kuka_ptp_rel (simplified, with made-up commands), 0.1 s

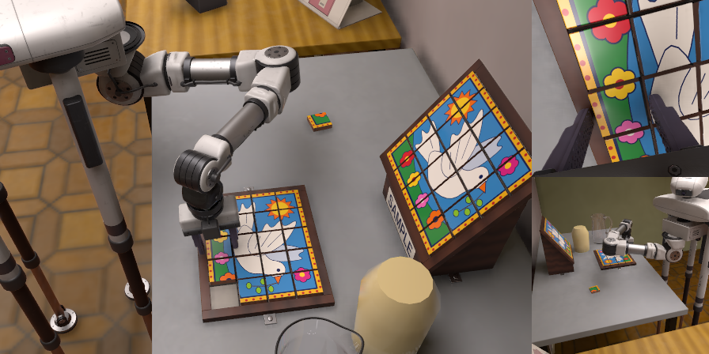R joints 26 96 84 119 86 96 142, 289 -427 34, 9 -3 -99, 95 -30 10, 59. Torso joints 616. Base. Camera 89 -1083 960, 29 62 -73, 90 -43 -1

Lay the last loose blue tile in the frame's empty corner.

PTP_REL {A1 -0.06, A2 0.29, A3 -0.87, A4 0.06, A5 -0.47, A6 0.72, A7 -0.32}
SET_torso({t1 0.9})
